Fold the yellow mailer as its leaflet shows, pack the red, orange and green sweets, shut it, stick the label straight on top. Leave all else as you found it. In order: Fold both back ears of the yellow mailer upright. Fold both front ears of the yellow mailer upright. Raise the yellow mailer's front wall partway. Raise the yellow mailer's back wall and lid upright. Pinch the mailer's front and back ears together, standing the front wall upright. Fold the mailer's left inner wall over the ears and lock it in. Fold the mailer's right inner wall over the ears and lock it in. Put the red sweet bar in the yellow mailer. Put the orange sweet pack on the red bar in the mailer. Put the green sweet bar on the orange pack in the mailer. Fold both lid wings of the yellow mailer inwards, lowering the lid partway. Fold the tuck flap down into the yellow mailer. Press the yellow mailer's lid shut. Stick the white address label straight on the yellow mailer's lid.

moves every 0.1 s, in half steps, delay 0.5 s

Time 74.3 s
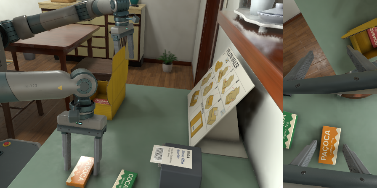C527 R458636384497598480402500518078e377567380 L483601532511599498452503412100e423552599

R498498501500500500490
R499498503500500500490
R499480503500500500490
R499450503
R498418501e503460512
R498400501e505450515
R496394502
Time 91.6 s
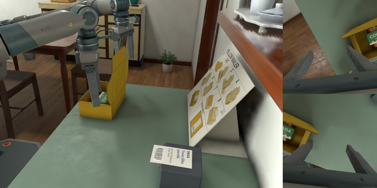C527 R464601433511599498511497401100e384552393 L483602532511599498452503412100e423552599

R507498521500494504500 L500496476502508504500
R515498539499488507500 L501496453503514507500
R523498557500484511500 L502496431502518510500
R527498565500482511500e548494577 L503496424503520512500
R534496581500482511500 L502494407503520512500
R536496591500482511500 L500494397504518509500
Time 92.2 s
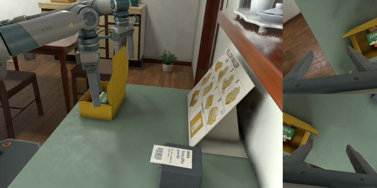C527 R464601433511599498511497401100e385552394 L483602532511599498452503412100e424552598

R529498575 L496498418502512505500
hold
R505498515500498500500
R498496505500498500494 L497496497500500500494
hold
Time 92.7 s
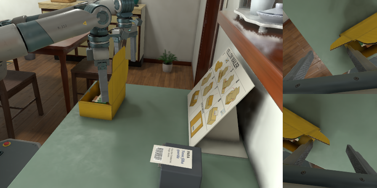C527 R470601446503600499522499403100e395551410 L485601518503600499441501420100e426552577

hold
hold
R496498502499500498482 L496500502500500500482
L495498502
R494496501499500498486 L493498503500500500486
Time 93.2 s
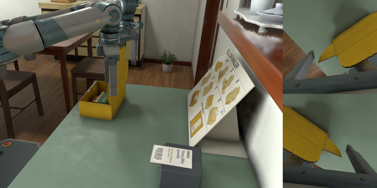C527 R473601453500600500527500404094e398551416 L484601510500600500438500422094e426552569

R488496497 L490498507
R482498495500502500484 L487498510500500500484
R477498497500510500500 L482498513500492500500e498496521
R475498502500520500488 L476498511500482500488
R473498508500526500500 L472498506500472500500
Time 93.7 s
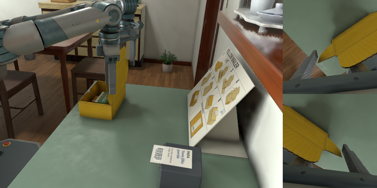C527 R473601453501600499527499404063e398551416 L484601509500600500438500422063e426552570

R475498513502530499490 L471498500500468500490
R480498520503534501500 L474498490500466500500
R485498524501536502492e502494510 L476498485500464500493
R491498528501538502500 L479498478498462501500
R495498528500540500496 L485498476498460501495
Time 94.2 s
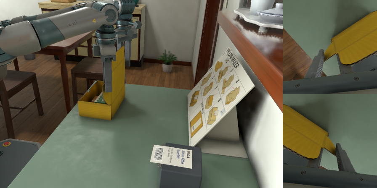C527 R469601453501600499521499402035e396551412 L481601511501600500442500419035e426551574

R500498524500542500500 L490498478498458501500
R503498521502540499500 L494498481498460501500
R501498513502530499500 L497498488498470501500
hold
R500500504
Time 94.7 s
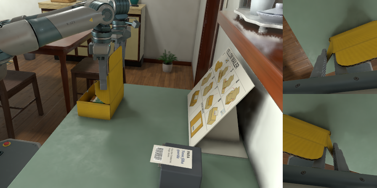C527 R466601457500600499497499400015e396550412 L477601509501600501464501407015e426550575

R499500503500502500485 L498498496500498500486
hold
hold
hold
R496500502499500498500 L496498500498502496500
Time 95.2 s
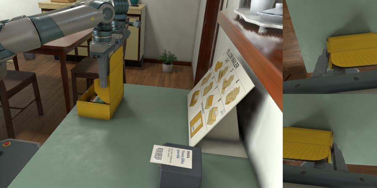C527 R467601459501600500475500403015e396549414 L477601507500600500485500401015e426550573

R488504503496500486500 L489502500497502484500
R480508504494500472500 L479506503494500472500e496492565
R474512505492500462500 L473512503491500460500
R470516507490500458500e460496435 L469514505491500456500
R470520507490500458500e463498442 L469518505491500456500
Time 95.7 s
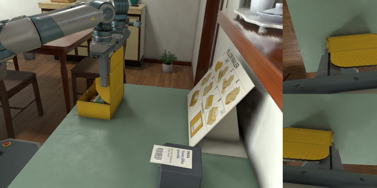C527 R467601459501600500475500403002e396549414 L477601506500600500485500401002e426550573

R472522506490500458500e466500449 L471520504491500456500
R473524508490500458500 L474522505491500456500
R475526507490500458500 L474526505492502458500
R475528507491500460500 L474526505491502460500
R475528507492500462500 L476528504492500462500
